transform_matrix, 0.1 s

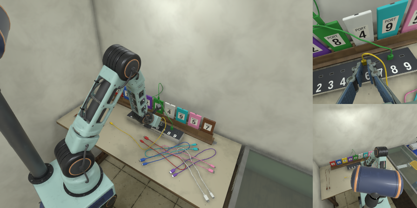R 551 77 75, 66 15 -73, 22 -98 0, 15. Base. Camera -59 -457 865, 57 53 -62, 70 -72 3
matrix: 0.716 0.221 0.663 0.551 0.159 -0.975 0.153 0.077 0.680 -0.005 -0.733 0.075; gripper: 0.015
base: 0.000 0.000 0.000

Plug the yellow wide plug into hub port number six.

matrix: 0.726 0.222 0.651 0.550 0.161 -0.975 0.153 0.078 0.669 -0.007 -0.743 0.062; gripper: 0.000
